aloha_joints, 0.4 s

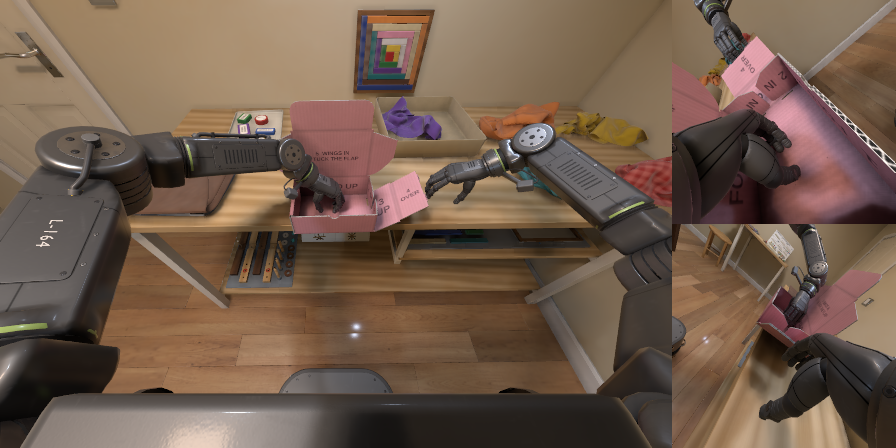R joints 67 57 -64 74 121 -75 -74, 546 -284 871, 3 18 -98, 14 97 18, 64, tips 13 2 105, 17 78 106, 4 77 105, -10 79 103, -23 79 90. L joints 94 24 -115 78 126 -41 -48, 553 21 816, 0 4 -100, -12 99 4, 26, tips 12 -20 104, 17 -57 106, 3 -60 106, -10 -59 102, -23 -61 91. Torso joints 630. Base. Head 0 52. Camera 127 -2 1293, 62 0 -79, 0 -100 0
[1.648, 0.412, -2.006, 1.362, 2.202, -0.714, -0.837, 0.32, 0.012, -0.020, 0.104, 0.017, -0.057, 0.106, 0.003, -0.060, 0.106, -0.010, -0.059, 0.102, -0.023, -0.061, 0.091, 1.162, 0.990, -1.124, 1.286, 2.113, -1.314, -1.285, 0.79, 0.013, 0.002, 0.105, 0.017, 0.078, 0.106, 0.004, 0.077, 0.105, -0.010, 0.079, 0.103, -0.023, 0.079, 0.090, 0.630, 0.000, 0.000, 0.000, 0.000, 0.907]

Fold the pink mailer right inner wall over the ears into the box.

[1.643, 0.405, -2.013, 1.354, 2.198, -0.714, -0.836, 0.36, 0.012, -0.020, 0.104, 0.017, -0.062, 0.107, 0.003, -0.059, 0.106, -0.010, -0.059, 0.102, -0.023, -0.061, 0.091, 1.221, 0.910, -1.149, 1.345, 2.113, -1.307, -1.204, 0.75, 0.013, 0.003, 0.105, 0.017, 0.076, 0.106, 0.004, 0.075, 0.105, -0.010, 0.074, 0.103, -0.023, 0.076, 0.092, 0.629, 0.000, 0.000, 0.000, 0.001, 0.906]
